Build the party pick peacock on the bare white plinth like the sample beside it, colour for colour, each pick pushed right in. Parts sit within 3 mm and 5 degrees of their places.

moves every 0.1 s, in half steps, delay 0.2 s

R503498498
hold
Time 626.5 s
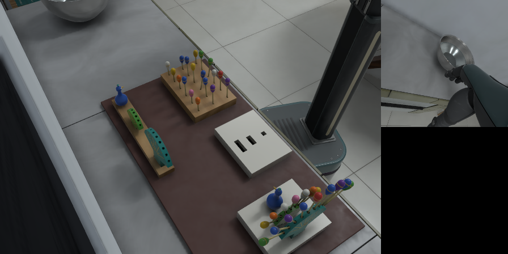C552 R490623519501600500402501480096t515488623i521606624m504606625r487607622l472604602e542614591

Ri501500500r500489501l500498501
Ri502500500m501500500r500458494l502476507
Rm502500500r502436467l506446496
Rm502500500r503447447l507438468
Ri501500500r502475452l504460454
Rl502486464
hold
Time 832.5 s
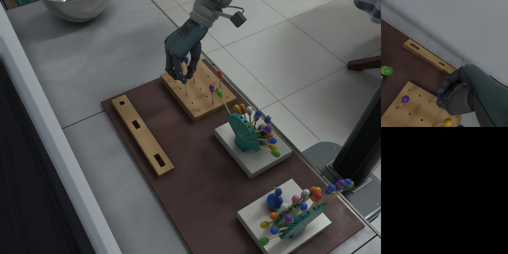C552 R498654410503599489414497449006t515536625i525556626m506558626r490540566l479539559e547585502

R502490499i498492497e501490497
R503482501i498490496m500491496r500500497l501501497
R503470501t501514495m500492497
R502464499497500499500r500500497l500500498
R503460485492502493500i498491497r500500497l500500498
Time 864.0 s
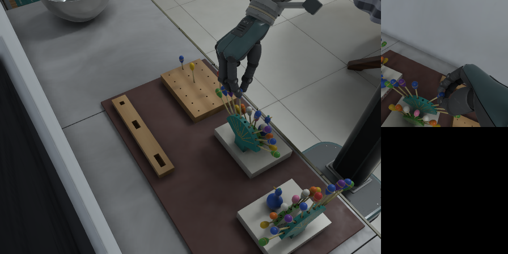C552 R527630376508595470413492451001t515539624i524558625m506553624r490543556l478542551e542572484

R503502498502500499500
R503504498
hold
R503504498
hold
R503504498
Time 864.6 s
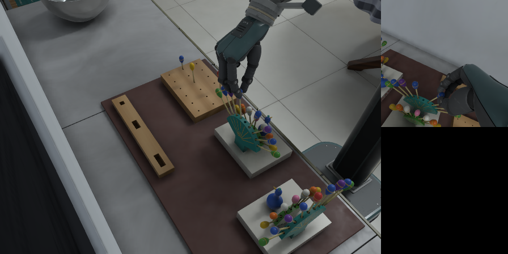C552 R527630376509595471413493451001t515539624i524558625m506553624r490543556l478542551e542572483

hold
R504504500t504514495m500499500
R504504500
R503504498
R503504498
hold
R504504500
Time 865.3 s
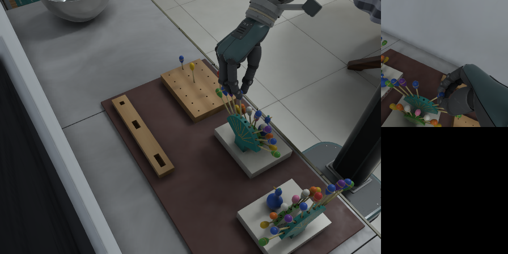C552 R527631375509595471413493451001t515539624i524558625m506553624r490543556l478542551e541572483

hold
R503504498
R503504498
R503504498
hold
R503506498
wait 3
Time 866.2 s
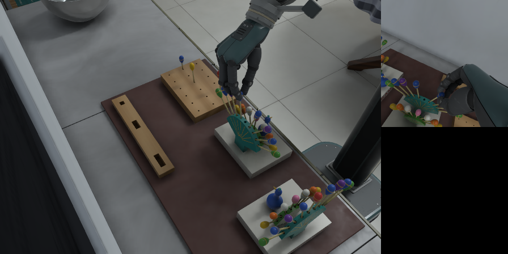C552 R527632375509595471413493451001t515539624i524558625m506553624r490543556l478542551e541573483

R506506499
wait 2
R503504498
hold
R502506499
Rt502511496i497490496
R503504501t501504499i499496499
R503502501t500499500i500501500m500501500
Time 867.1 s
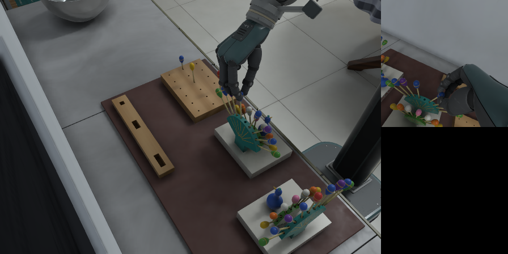C552 R527632375509595471413493451001t515539624i524558625m506553624r490543556l478542551e541573483

Rt500499500m500502500
Rt500498500i500502500m500503500
Rt500498500i500502500m500503501
Rt500495500i500504500m500507501r500499501l500499501
R503494498t500495500i499504499m500508500r500499502l501497503
